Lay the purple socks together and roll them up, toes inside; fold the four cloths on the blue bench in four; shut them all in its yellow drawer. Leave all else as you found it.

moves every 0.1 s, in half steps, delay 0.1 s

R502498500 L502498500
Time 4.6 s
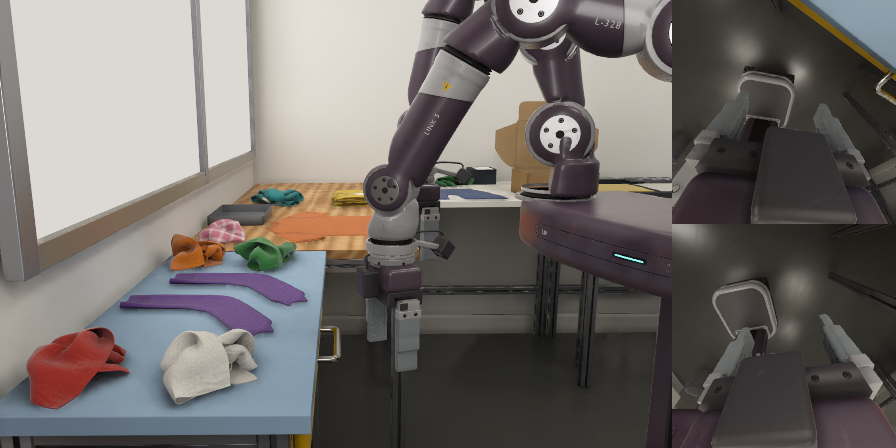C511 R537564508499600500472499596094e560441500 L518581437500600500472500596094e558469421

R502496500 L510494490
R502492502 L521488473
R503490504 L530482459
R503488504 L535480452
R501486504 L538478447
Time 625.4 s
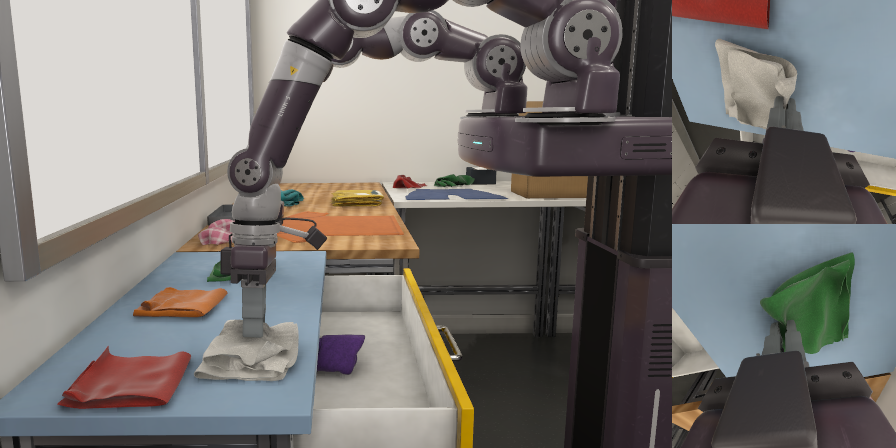C511 R458577547491600497400491502010e505463548 L469576444496600491505509599004e510461450

hold
L502498500
R500498500
R500496500 L502496498
R498484500 L502488496
R494470500500502502500 L502478494
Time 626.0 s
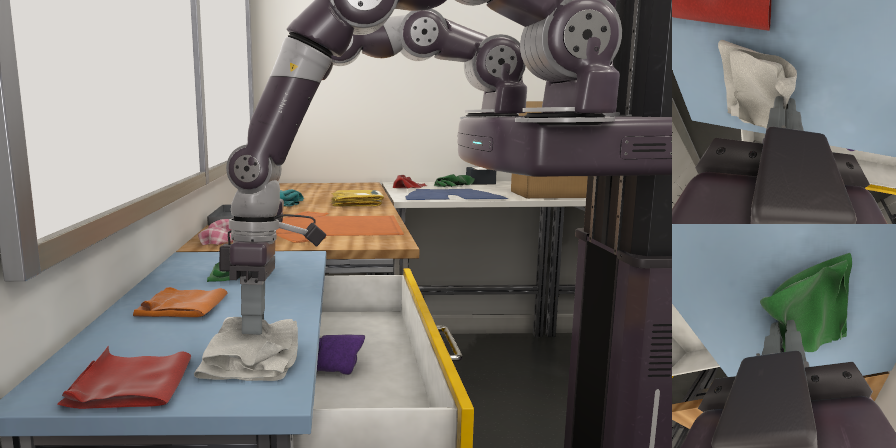C511 R457575547491600497400492502010e505462548 L469575444496600491505509599004e510460450

R488456500 L504470490502498500500
R488448500498504502500 L502462486
R488442500498504502500 L502460484
R490442502498504502500 L502460486502498498500
R496442504498512500500 L504460486
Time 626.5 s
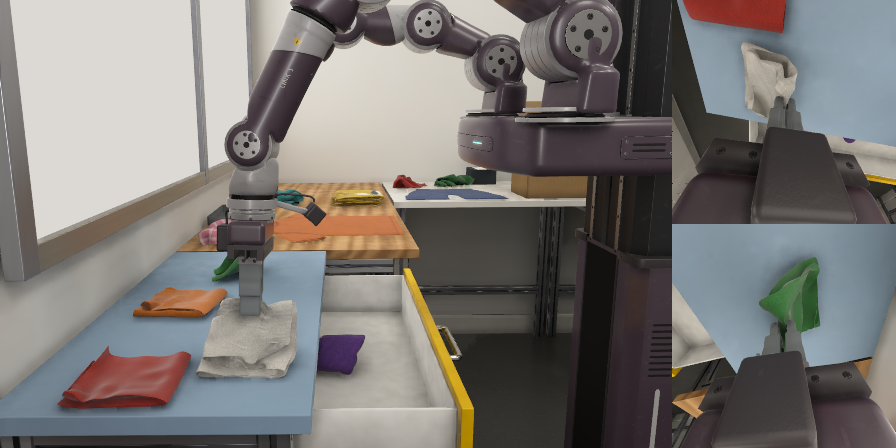C511 R454561547489599496401489505010e507453548 L469566441496600493504507600004e513452447

R502444506498520500500 L502460486
R512448508498524500500 L504460486502498500500
R524456510498524498500 L506460486
R532468509498526498500 L508460486502498500500
R536480509500526498500 L510462486504498500500
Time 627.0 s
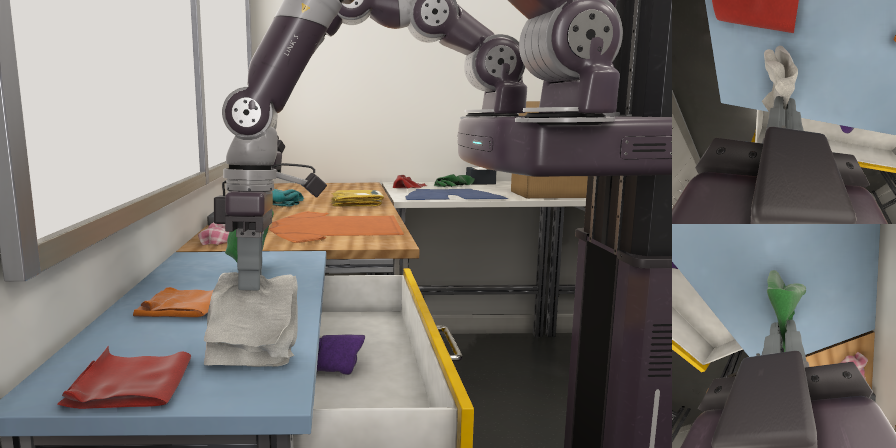C511 R457549549488599497404490524010e511443549 L470556437496600494502506600004e515445445

R540490509500526498500 L518466488
R544496509498526496500 L526470490504500500500
R546498509498526498500 L536478491
R548498509498526498500 L540488493
R548498511500526496497 L542494495
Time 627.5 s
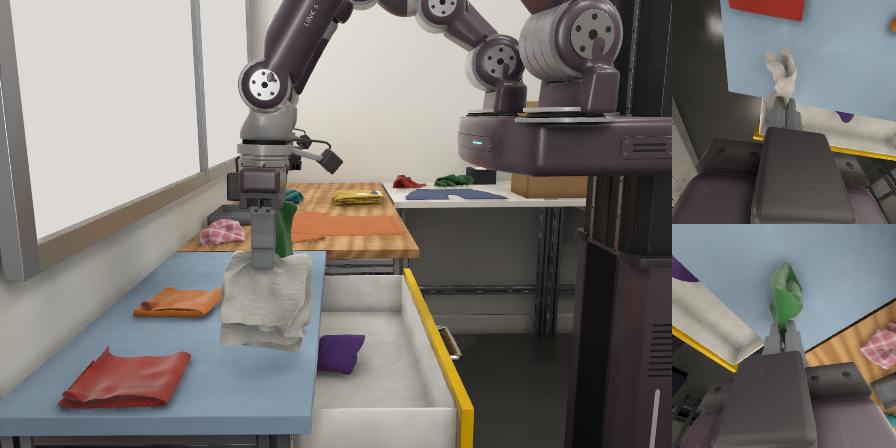C511 R469548552489599498414492550009e517434550 L477549434496600497502503600004e522436442

R548500511500526496500 L542496495
R548500509498526498500 L544500495502500498500
R548498509498526498500 L544500497
R548498509500528498500 L544498497
R548498509500528498500 L542498497
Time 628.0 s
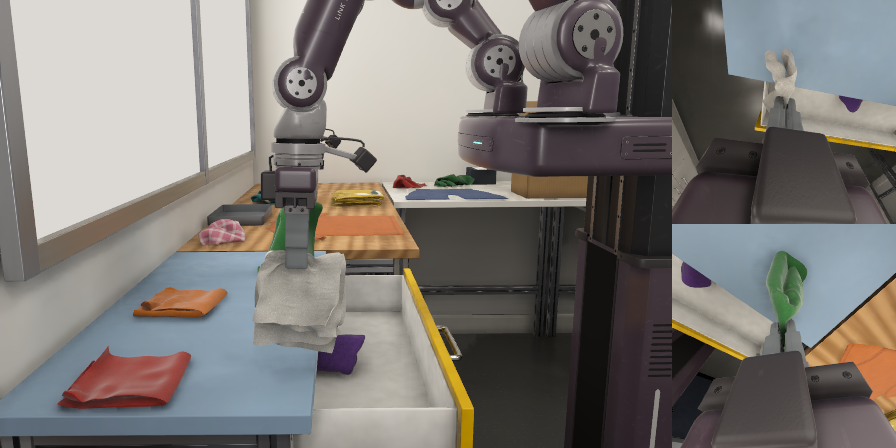C511 R482548555491600499429494570009e521430552 L488548433496600498502502600004e527432440

R548498509498526496500 L544500497
R546498511498526496500 L544498495502500500500
R546500511498526498500 L542498495
R546498509500526498500 L542498497
R548498509500526498497 L544500497
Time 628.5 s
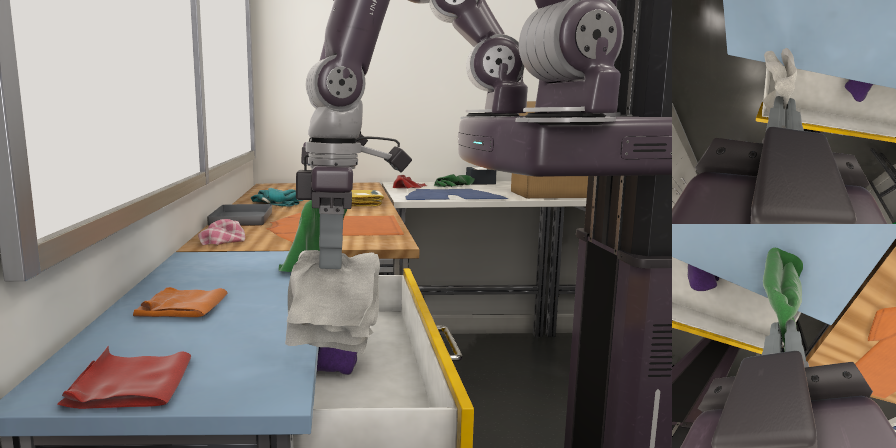C511 R494548557493600500449496586009e525426554 L500549432496600499502501600004e532429439

R548500509498526498500 L542500497
R546498509498526498500 L542500497
R548498511500526496500 L544502497502500498500
R546498509500526496500 L540508495
R546500509498526498500 L538516495
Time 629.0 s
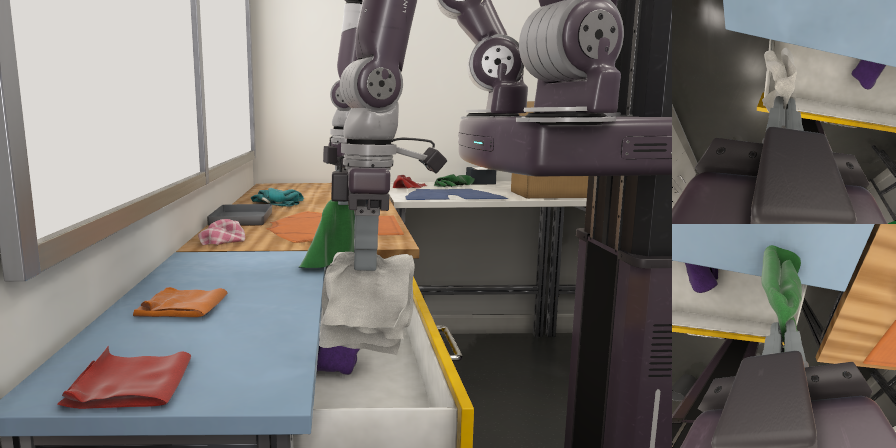C511 R505548560495600500470498595009e528424556 L510549431497600500502500600004e535427438

R542504509498526498500 L530526497
R540510509500524498500 L522532498
R536524507500520498500 L514536498
R532536505500516498497 L510538500
R524544506500510500497 L508538500
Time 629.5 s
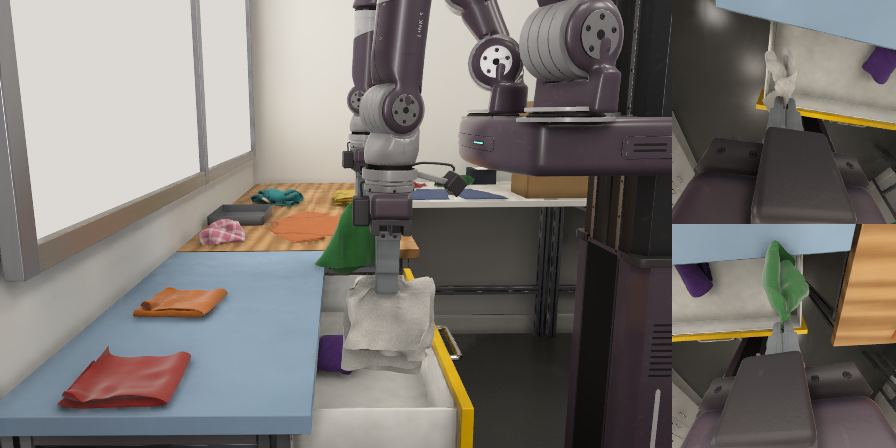C511 R515552562496600500491499600003e530425558 L515558430497600500502500600004e534432435

R516550504500508500500 L508538500
R512554504500508500500 L508538500
R510556504500506500504 L506538500
R510554502500506502500 L508538500
R510550502500506502500 L508536500
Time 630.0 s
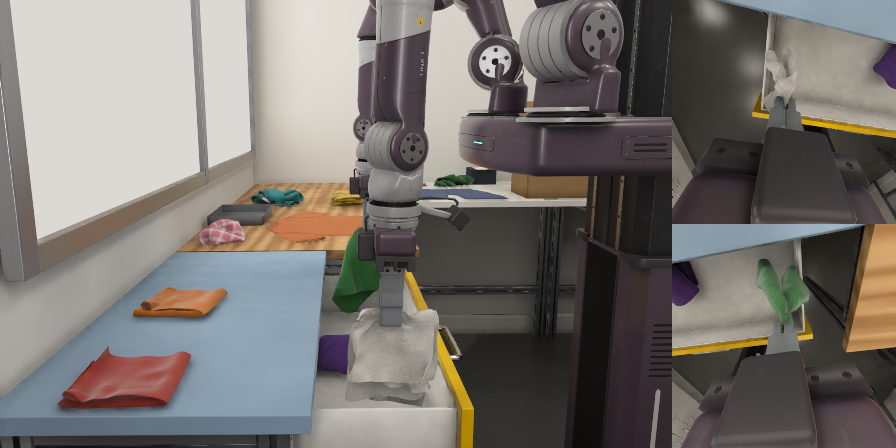C511 R519567563497600500499500600002e532440560 L517569430497600500502500600004e531443434

R508538502500504502500 L506528498
R506526502 L506520500
R504512502500502500500
hold
L502498500
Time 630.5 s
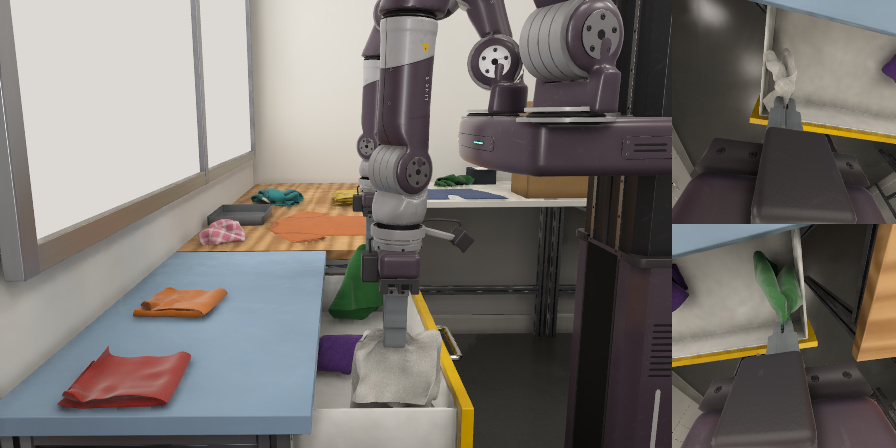C511 R520575564497600500502500600002e535449560 L518575430497600500502500600004e532450434

hold
hold
hold
hold
hold
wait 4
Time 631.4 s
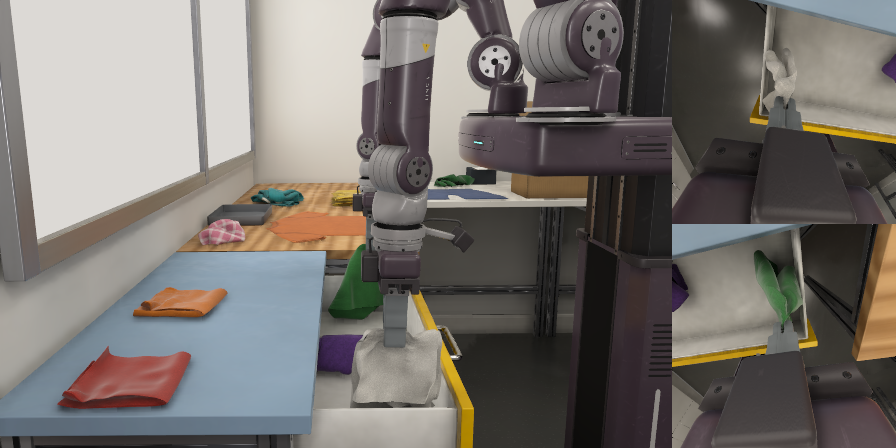C511 R520575564497600500502500600002e535449560 L518575430497600500502500600004e532450434

hold
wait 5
L500508498
L500520496496498502500
L500532496492498502500
L500538500490500502500
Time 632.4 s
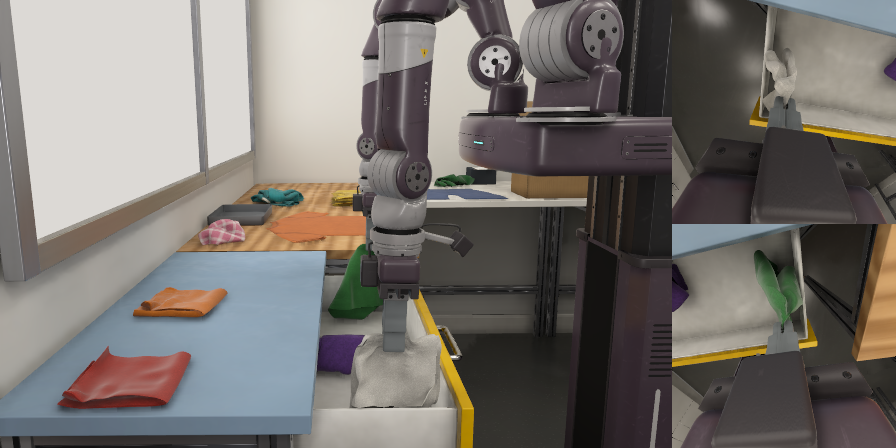C511 R520575564496600500502500600002e535449560 L518578429496600498501502600004e527453433

L502536512488500500500
L502530522486500500500
L504526526486500502500
L503524528488500502500
L503524528488500500500
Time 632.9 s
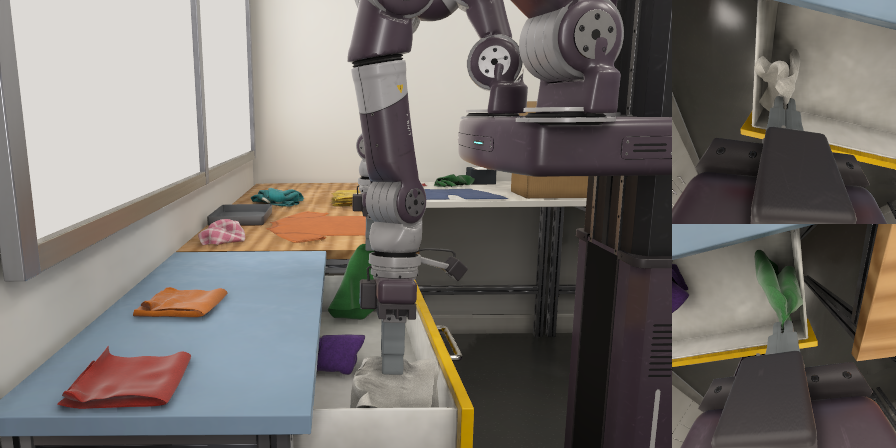C511 R520575564497600500502500600002e535449560 L518588434496599486501514599004e518462443

L503526528488500500500
L501528528488500502500
L501528528488500502500
L503528528490500500500
L502528526490500500500
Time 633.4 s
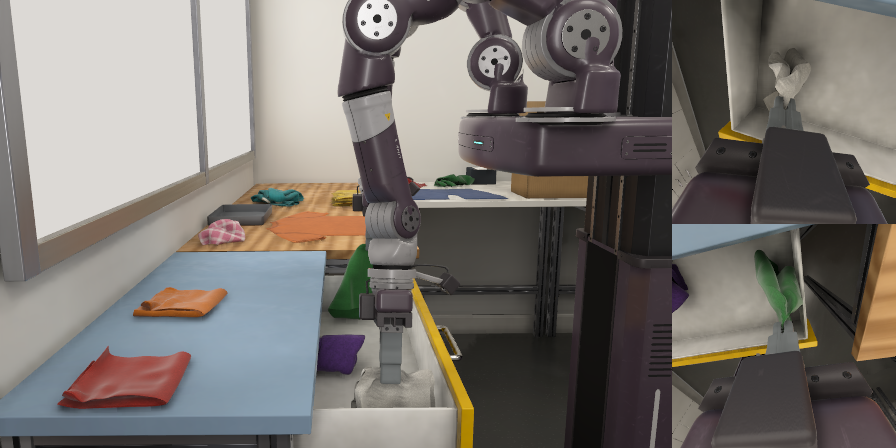C511 R520575564497600500502500600002e535449560 L518596442496597475500525597004e514472458

L502522520492500500500
L502514514494500500500
hold
L502500502
hold
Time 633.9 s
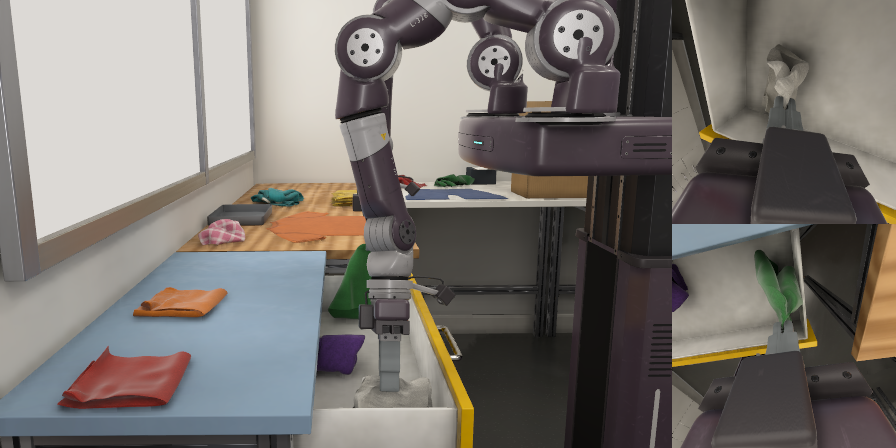C511 R520575564497600500502500600002e535449560 L518600446496595469500531595004e514477465

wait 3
L500498498
hold
L500500498
hold
hold
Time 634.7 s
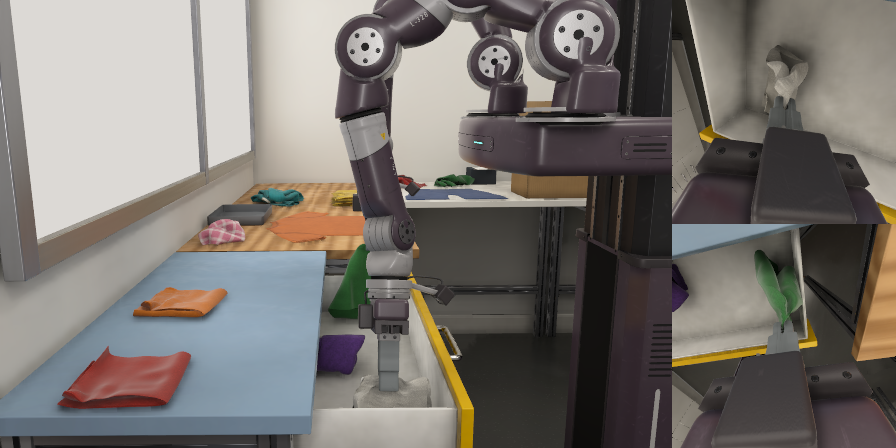C511 R520575564497600500502500600002e535449560 L518600446496595470500530595004e513477465

L502498500
L502500504
L502504508498500500500
L502510516494500500500
L504514522494500500500
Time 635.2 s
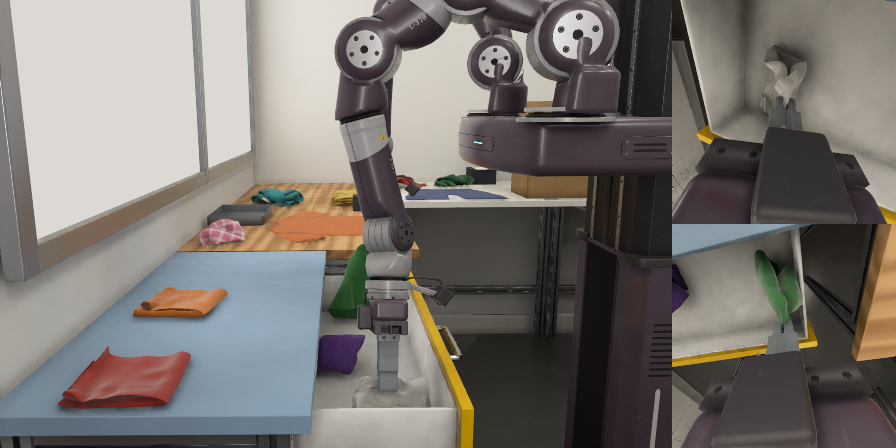C511 R520575564497600500502500600002e535449560 L518601447496595469500531595004e513477466

L502516526494500500500
L500516526494500500500
L502516526494502500500
L502514524494500502500
L502516524494500502500
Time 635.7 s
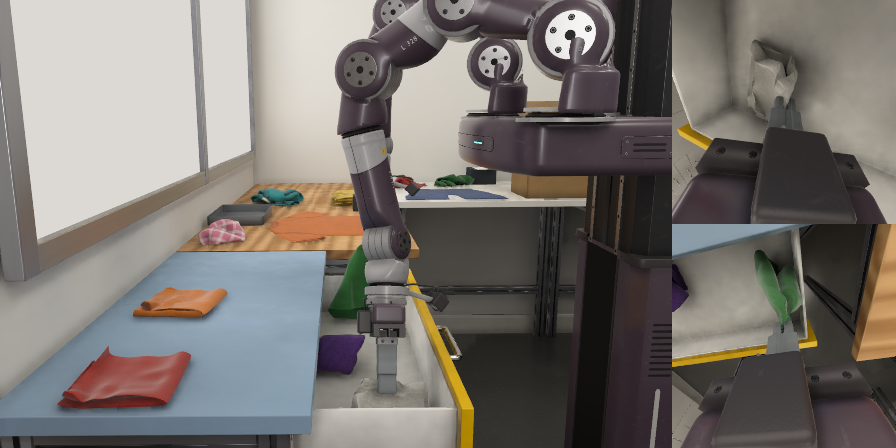C511 R520575564497600500502500600002e535449560 L518606455496592462500538592004e515484480

L500518524492500500500
L500516520492500500500
L502512514494500500500
L502506508
L500502502
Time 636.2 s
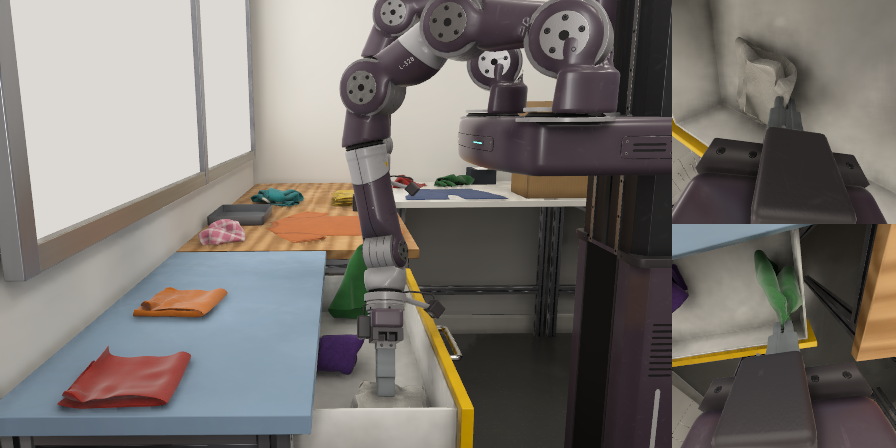C511 R520575564497600500502500600002e535449560 L518610460496590456500544590004e517490488

L500500500500500500500
hold
hold
L502498498
L502498498500500500516
hold
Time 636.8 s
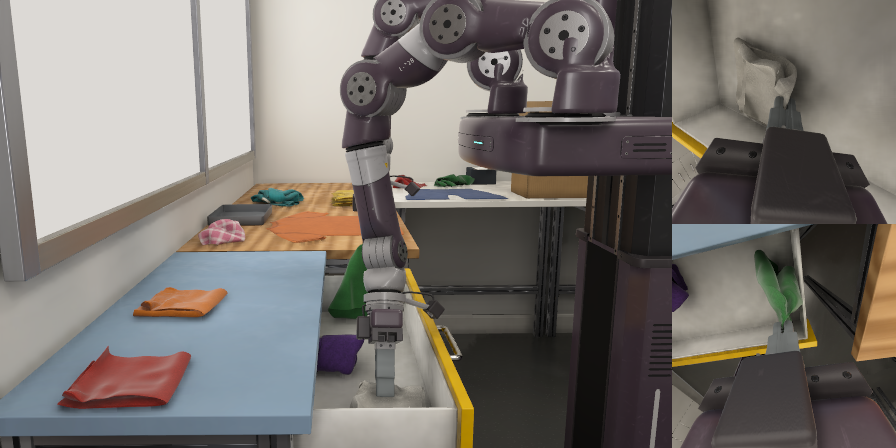C511 R520575564497600500502500600002e535449560 L518610460496590456500544590005e517490488

hold
hold
L502494502
L500486506
L500476508
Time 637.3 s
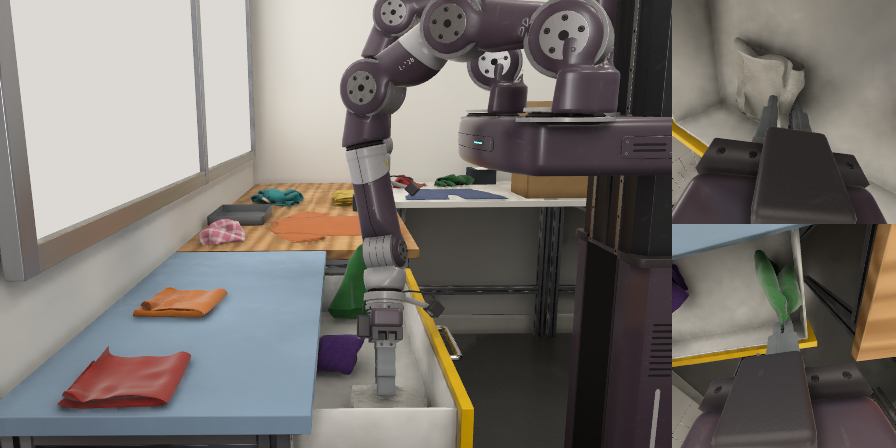C511 R520575564497600500502500600002e535449560 L518609461496590456500544590020e517488488

L500468510504500500500
L500464506508500500500
L500462500512500500500
L498462496516500500500
L498462496516500500500
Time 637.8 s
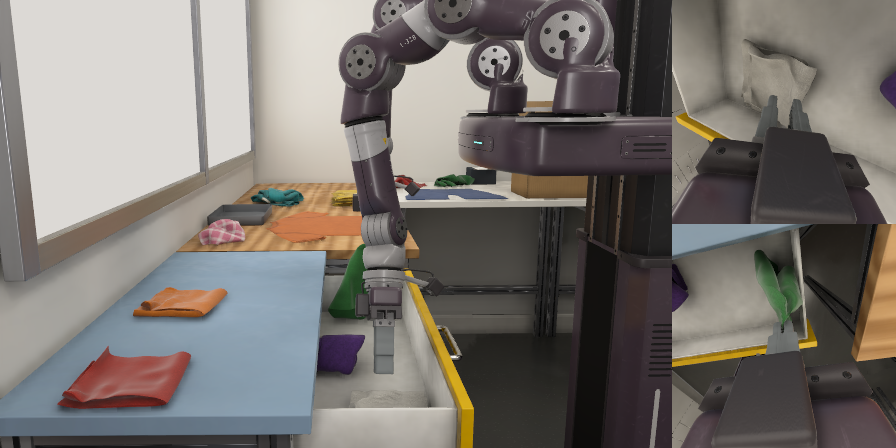C511 R520575564497600500502500600002e535449560 L518601462496593463500537593020e516480487

L502466494514500500500
L502476496510500500500
L502486498506500500500
hold
hold
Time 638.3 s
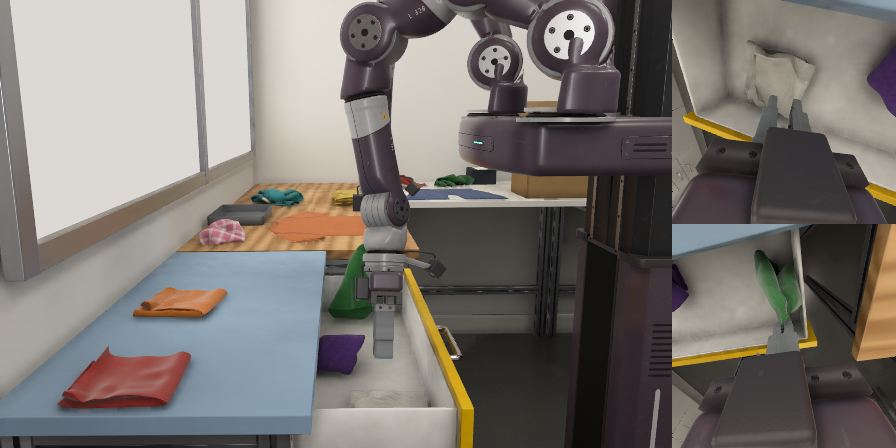C511 R520575564497600500502500600002e535449560 L517594462496596472501528596020e516470479

hold
L502506492504500500500
L504514486508500500500
L506520482512500500500
L508524480514500500500
L510526478514500500500
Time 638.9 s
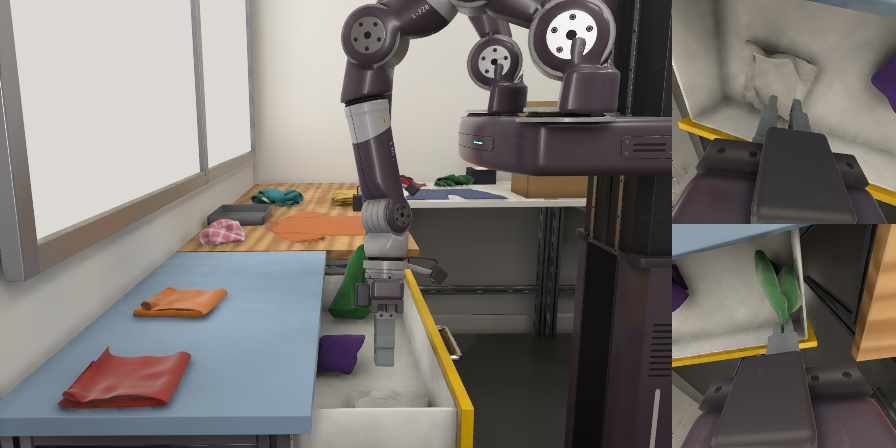C511 R520575564497600500502500600002e535449560 L518598459496598479501521598020e517473470

L510526478514500500500
L508526480514500500500
L510528482514500500500
L512530486512500500500
L514530490512500502500
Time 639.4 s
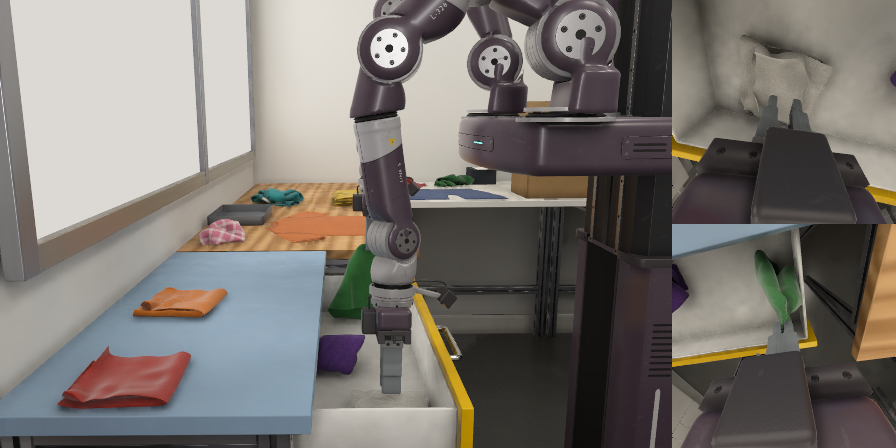C511 R520575564497600500502500600002e535449560 L520606453497600491501509600020e523480457

L516522486510500502500
L520514478508500500500e529514465
L524508474506500500500e517510464
L525504472504500502500e507506464
L525502472504500500500e497504464
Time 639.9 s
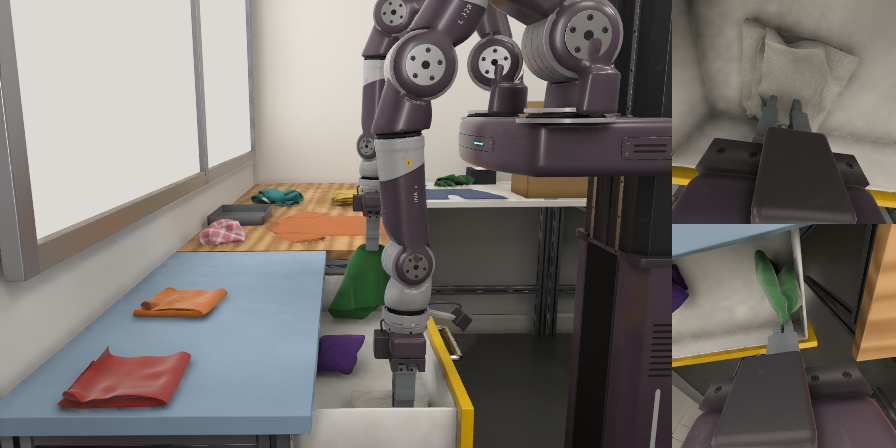C511 R520575564496600500502500600002e535449560 L525611447497600499501501600020e530484447

L524502474502500500500e493504466
L520502480
L512502486
L508500492
hold
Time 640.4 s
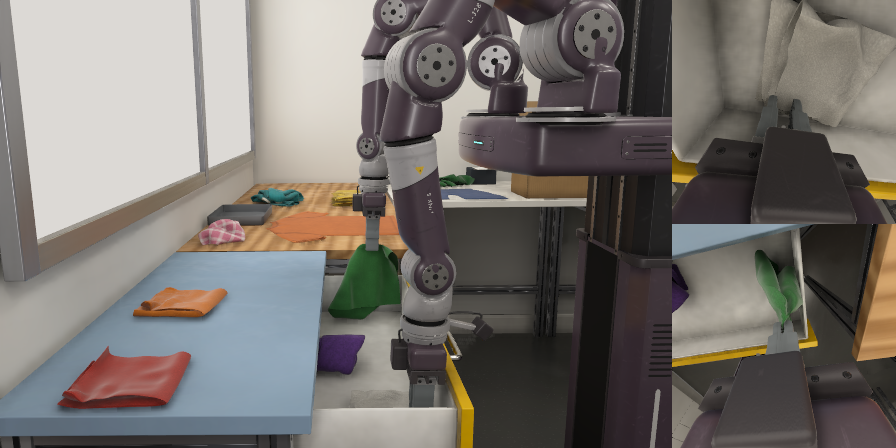C511 R520575564497600500502500600002e535449560 L529612442497600500501500600020e530485441

hold
hold
hold
L502502500
hold
hold
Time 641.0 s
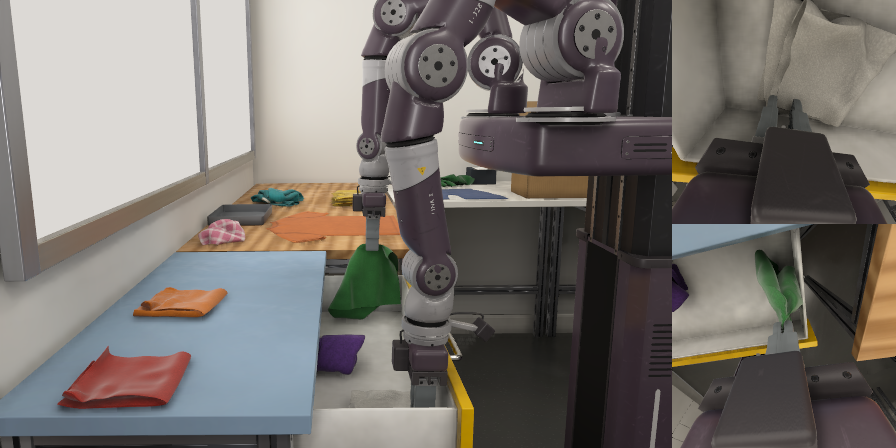C511 R520575564497600500502500600002e535449560 L530612441497600500501500600020e530485441

L502500500
hold
hold
L500500500
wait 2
L502498500
L502492500
L502482498
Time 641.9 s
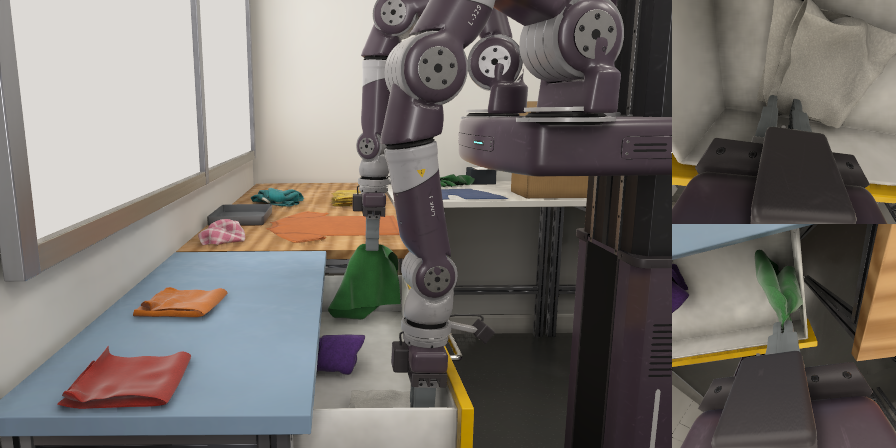C511 R520575564497600500502500600002e535449560 L530612441497600500501500600020e530486441

L500470500e488472498
L494460504
L488456508
L486458512
L482460516
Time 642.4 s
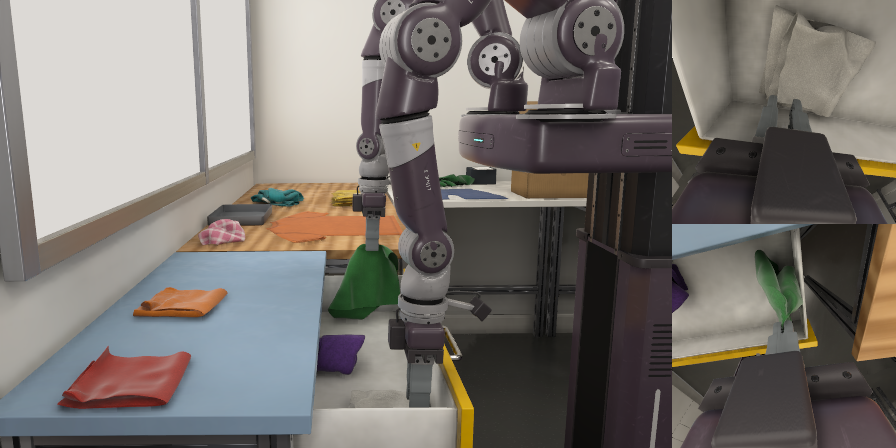C511 R520575564497600500502500600002e534449560 L527602443497600500501500600020e528475443

L482460518
L484464514
L488474510
L494484506
hold
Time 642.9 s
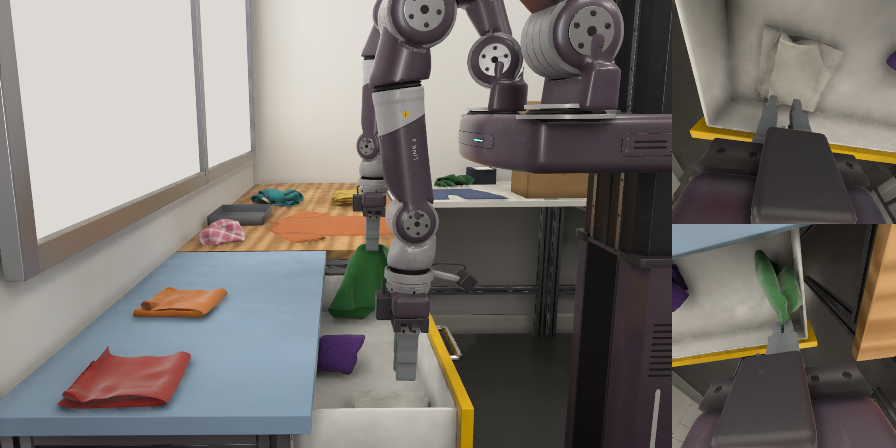C511 R520575564497600500502500600002e535449560 L524594446497600500501500600020e527468446

hold
hold
L498496504500508504520
L496494510500516508500
L496490516502524512500
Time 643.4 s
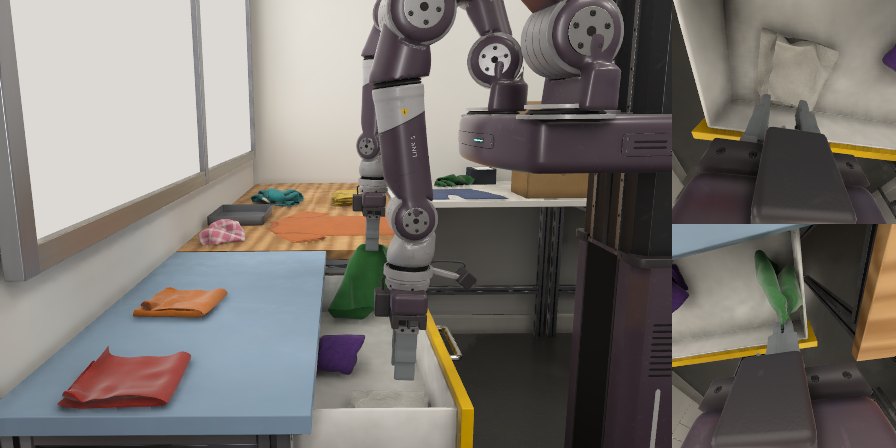C511 R520575564497600500502500600002e535449560 L523593448494600500507500600040e528467447

L494488518502528514500
L494488520502530516500
L494490520502530516500
L494490518500530516500
L494488518500530516500
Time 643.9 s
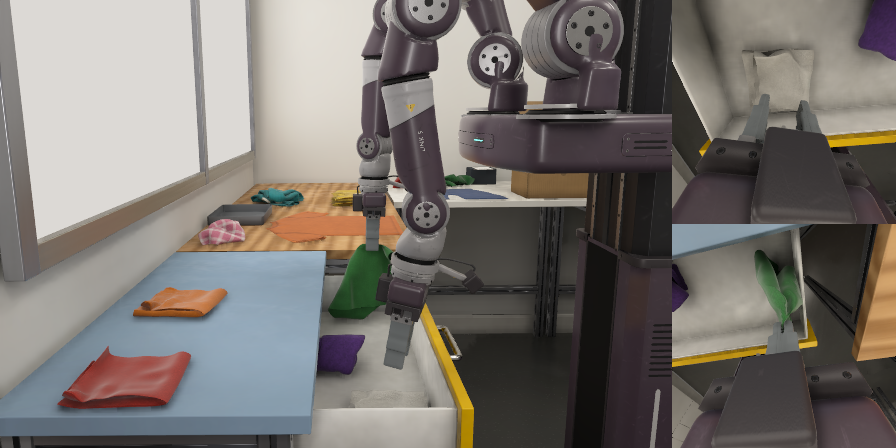C511 R520575564497600500502500600002e534449560 L521591453481598505534502594040e530465450

L494488520502530516500
L494488520502530514500
L494488520502530514500
L494488520502530516500
L494490520502530516500
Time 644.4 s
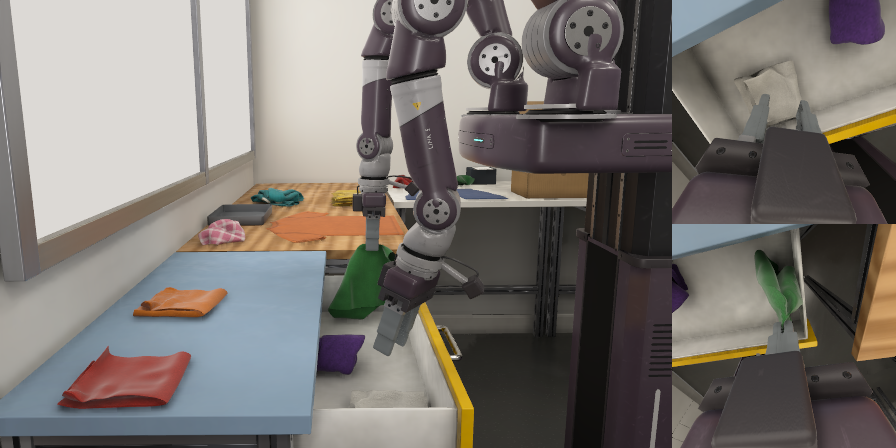C511 R520575564497600500502500600002e535449560 L519588459470594513559508580040e532464450

L494490520502530514500
L496490524504530510500
L497492528508530506500
L497494532510532502500
L497496536510534500500
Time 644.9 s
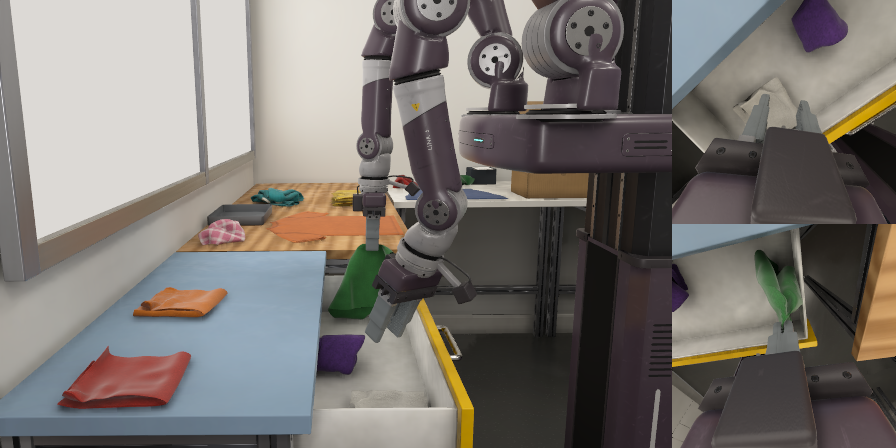C511 R520575564497600500502500600002e535449560 L518586465468591525577510563040e533464450

L497496538510534498500
L497496536510532498500
L499496536508532498500
L497496536508532498500
L497496536510532498500
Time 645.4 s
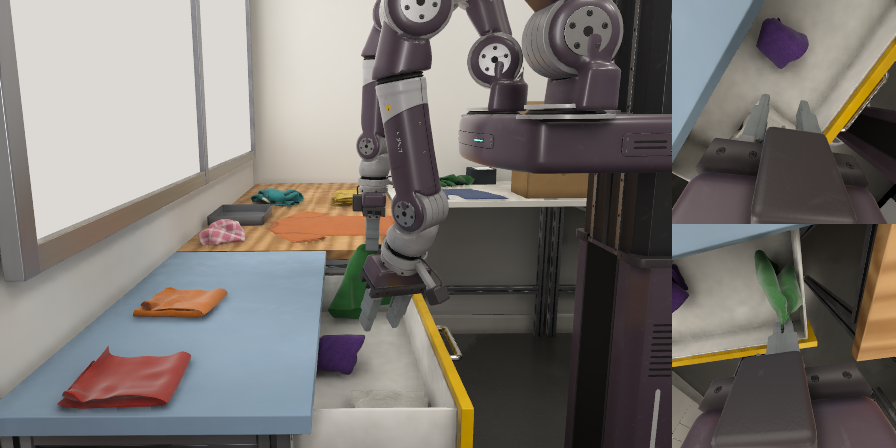C511 R520575564497600500502500600002e535449560 L516585476481589541594505534040e527465451

L499496536510534496500
L497496538510534496500
L497496536510530498500
L499496528508524498500
L500496518504518498500
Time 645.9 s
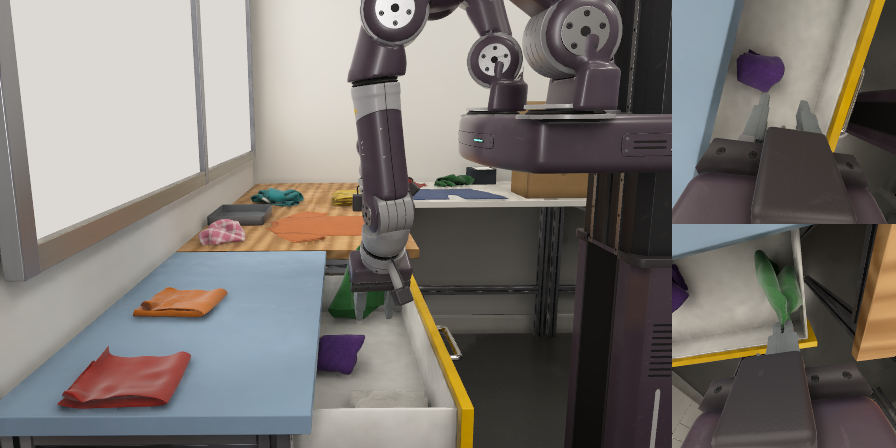C511 R520575564497600500502500600002e535449560 L515584486497586552600500506040e520466455

hold
L502498502502502500500
hold
hold
R500484498 L494492488498492502526
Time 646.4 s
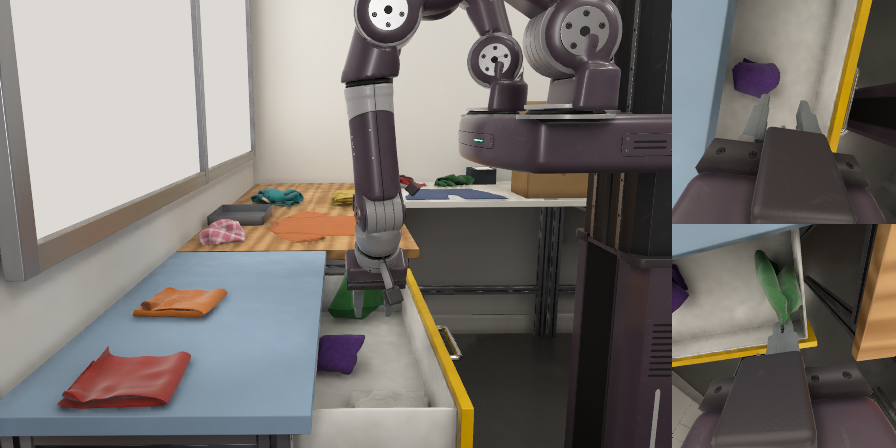C511 R520575564497600500502500600002e535449560 L515584487499585553600500502040e519466455

R500468498500500502500 L486484474496482502500
R500454500 L481476462494474502500
R502444500 L477470454492470502500
R502440498500500502500 L473470452490468502500
R502442498 L473470452490468502500
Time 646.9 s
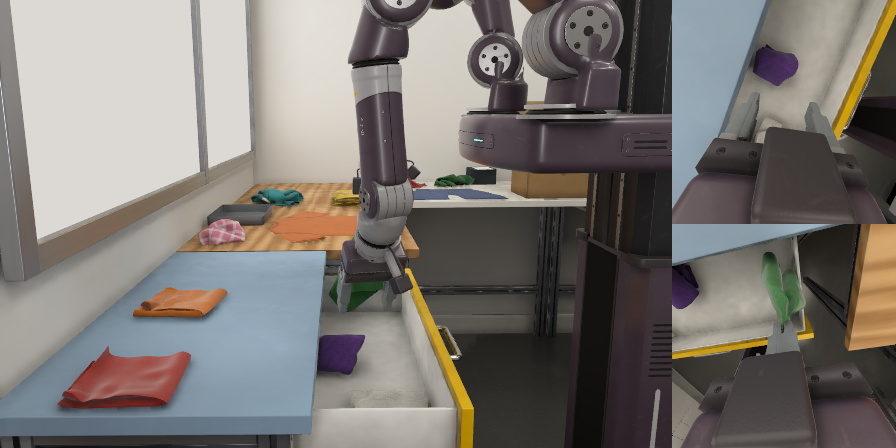C511 R520563563495600500502500600002e538437559 L509578476486588546597502525066e522458449

R500442500 L475470452492468504500
R500440500500500500500 L473470452492468504500
R500440500500500502500 L473472452490468502500
R498442500 L473470454490468502500
R496444502 L475470454492468502500
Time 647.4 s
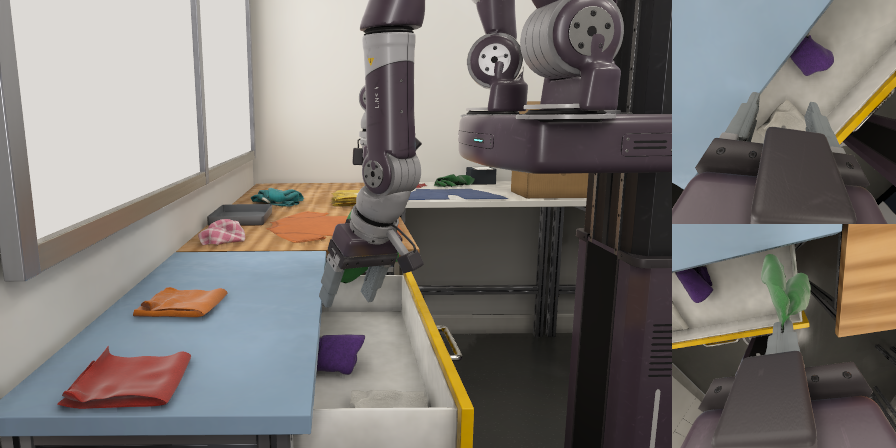C511 R520548563493600501502500600002e541425558 L503571465473590534586507550066e526451446

R490444504498500502500 L471472453492468502500
R482444504498500504500 L465476453492468502500
R476444506500500506500 L459482453494468500500
R474446508 L451488453498468498500
R470450509500500504500 L443496453502470498500
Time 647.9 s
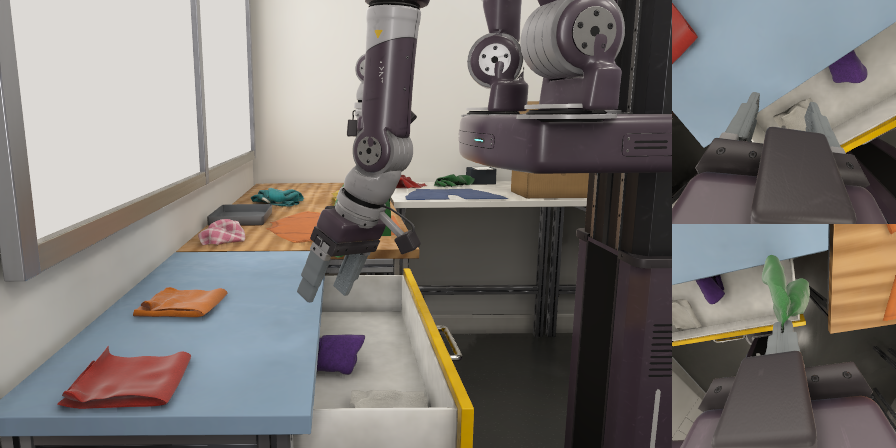C511 R514531565490599500501500600002e551412555 L492564451464591518565511575066e529445442

R464454509500500506500 L439500453504472498500
R460460511500500506500 L439500455504472496500
R456470515500500504500 L439500455504472496500
R450482517 L439500457504472498500
R446492517500500502500 L441500455502472498500
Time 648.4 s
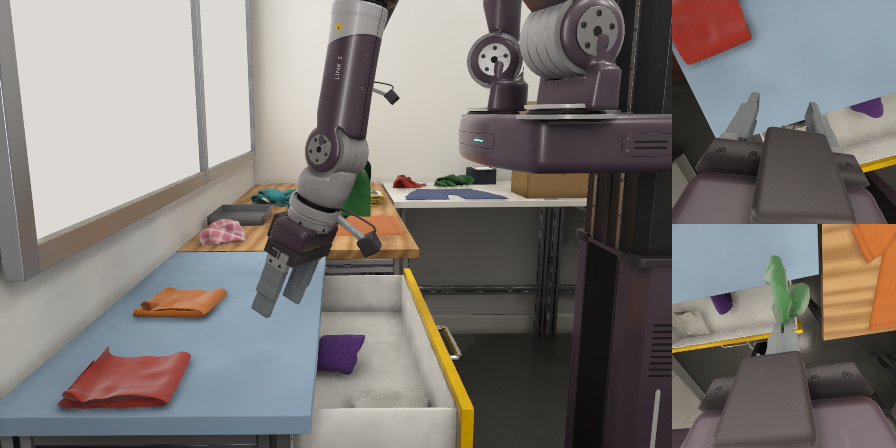C511 R503522568486599500501500600002e551410556 L475565438463592513543505590066e519447436

R444498517 L441500455502472498500
R446502517500500504500 L439500455504472498500
R446500515 L437500455504472498500
R446500515 L437506459504474500500
R444500517 L435514465502478500500
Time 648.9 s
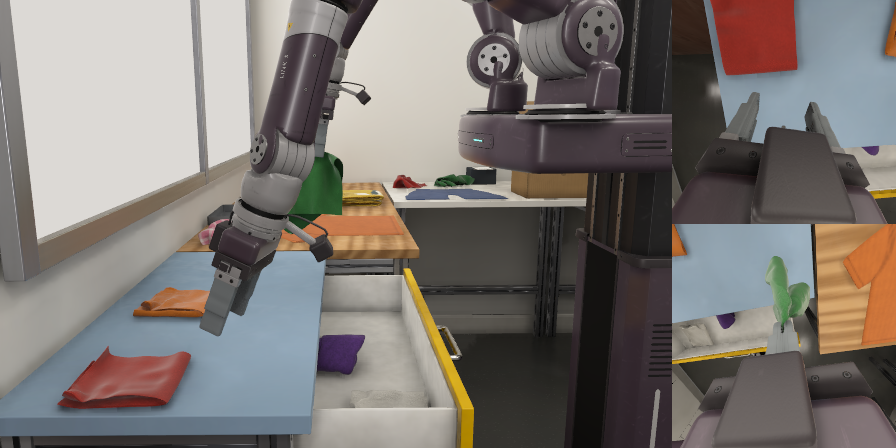C511 R487522573485599500501500600002e541415559 L458566427463592506519501598066e509450431

R444500517500502504500 L435522473500482502500
R444500517 L436528477500486506500
R446500517 L434530479500488506500
R448500517 L436530481500488506500
R458500513502500504500 L450524485498490506500
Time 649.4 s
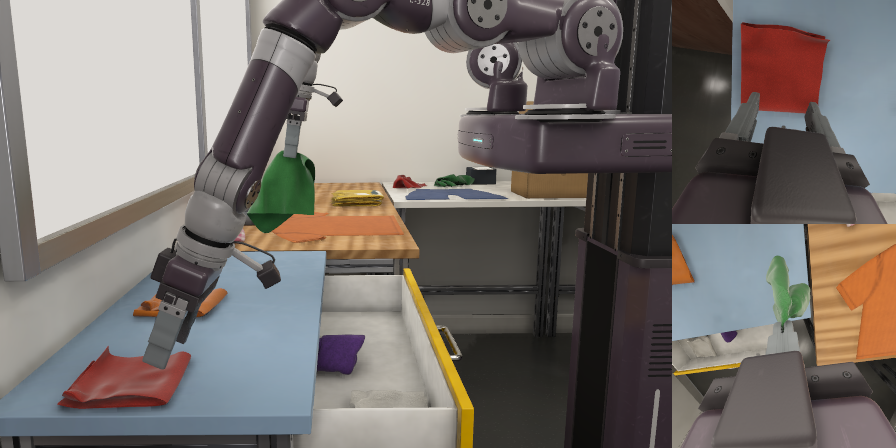C511 R472523577484599500502501600002e532421561 L440574420459591502505500600066e504465429

R472500509 L466516491498494504500
R488498504500500502500 L482504496
L496498500
hold
hold
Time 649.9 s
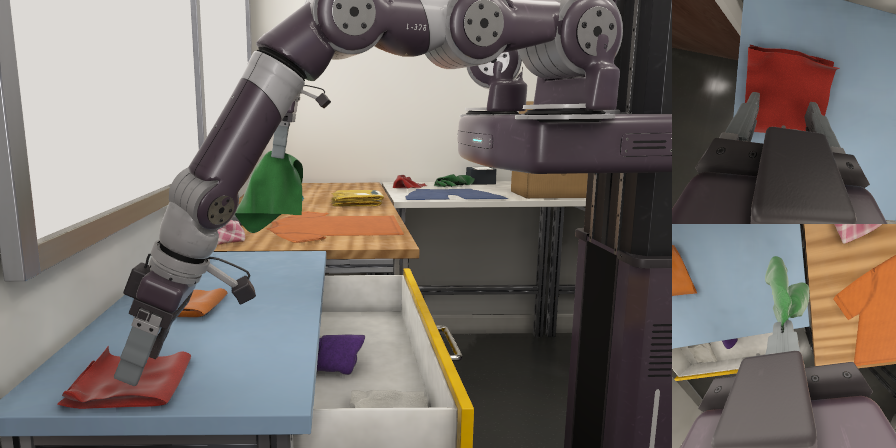C511 R467523578482598500502500600002e530423562 L435576419458591500502501600066e503471430

hold
hold
hold
L504498502
hold
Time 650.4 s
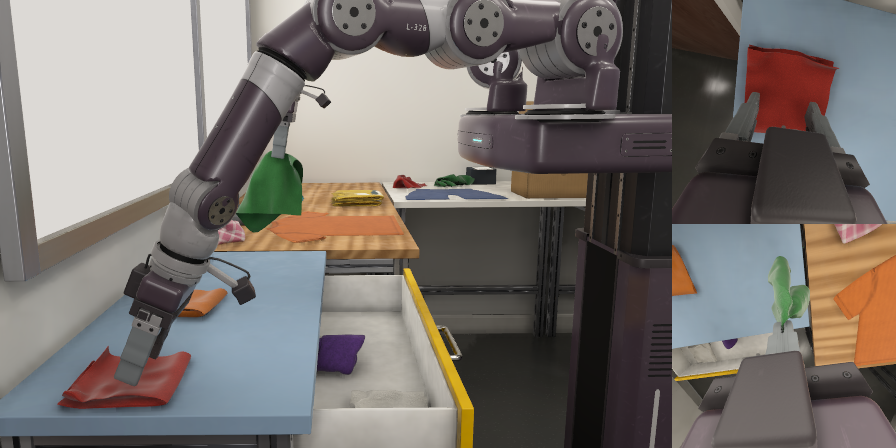C511 R467523578483598500502500600002e530423562 L435576419458591500502501600066e503471430

hold
hold
hold
hold
hold
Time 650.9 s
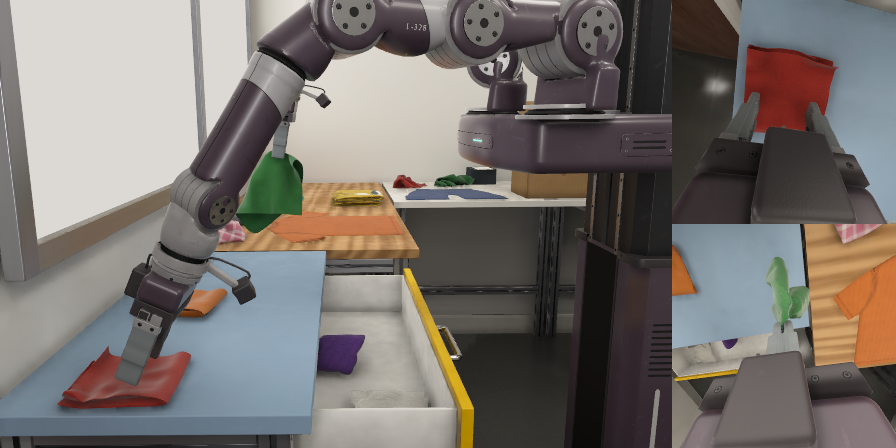C511 R467523578483598500502500600002e530423562 L435576419458591500502501600066e503471430

hold
hold
hold
hold
hold
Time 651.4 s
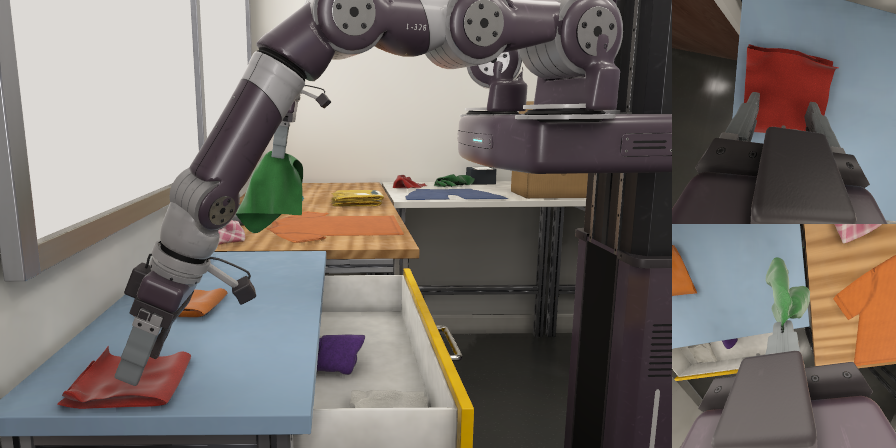C511 R467523578483598500502500600002e530423562 L435576419458591500502501600066e503471430

hold
hold
hold
hold
hold
R502510496
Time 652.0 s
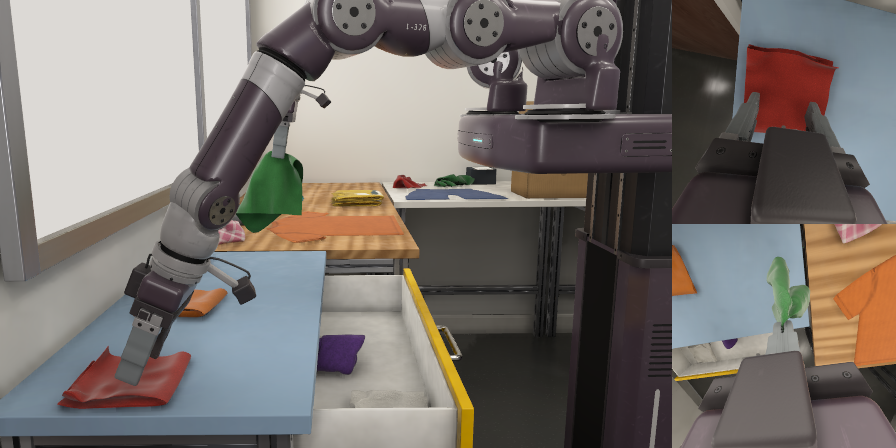C511 R467523578483598500502500600002e530423562 L435576419458591500502501600066e503471430

R500526492500500498500 L502498502
R500538488 L500500502
R500546484500498498500
R502548482500498496500 L498500500
R502546482502500496500 L498500500
